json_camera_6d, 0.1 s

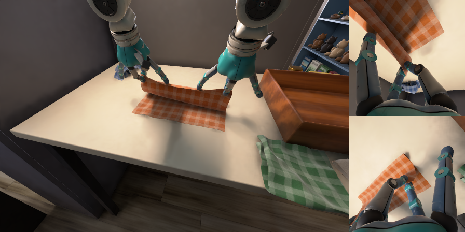R 145 -71 382, 9 51 86, -26 84 -47, 0, tips 0 -6 125, 83 0 119, 0 2 126, -75 0 122. L -101 -121 442, 9 50 86, -23 85 -48, 0, tips 0 1 124, 78 0 121, 0 -6 127, -76 0 122. Base. Head 14 40. Camera 280, 0 -76 -65
{"right": {"position": [0.145, -0.071, 0.382], "rotation": [0.962, 0.182, -0.204, -0.260, 0.842, -0.473], "gripper": 0.000, "thumb": [0.000, -0.006, 0.125], "index": [0.083, 0.000, 0.119], "middle": [0.000, 0.002, 0.126], "ring": [-0.075, 0.000, 0.122]}, "left": {"position": [-0.101, -0.121, 0.442], "rotation": [0.970, 0.153, -0.188, -0.226, 0.850, -0.476], "gripper": 0.000, "thumb": [0.000, 0.001, 0.124], "index": [0.078, 0.000, 0.121], "middle": [0.000, -0.006, 0.127], "ring": [-0.076, 0.000, 0.122]}, "base": [0.000, 0.000, 0.000], "head": [0.248, 0.701]}

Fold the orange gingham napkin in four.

{"right": {"position": [0.141, -0.058, 0.380], "rotation": [0.962, 0.187, -0.200, -0.263, 0.836, -0.483], "gripper": 0.000, "thumb": [0.000, 0.013, 0.113], "index": [0.084, 0.000, 0.118], "middle": [0.000, -0.025, 0.110], "ring": [-0.075, 0.000, 0.122]}, "left": {"position": [-0.104, -0.108, 0.441], "rotation": [0.968, 0.163, -0.190, -0.237, 0.842, -0.484], "gripper": 0.000, "thumb": [0.000, -0.015, 0.114], "index": [0.078, 0.000, 0.121], "middle": [0.000, 0.021, 0.110], "ring": [-0.076, 0.000, 0.122]}, "base": [0.000, 0.000, 0.000], "head": [0.248, 0.699]}
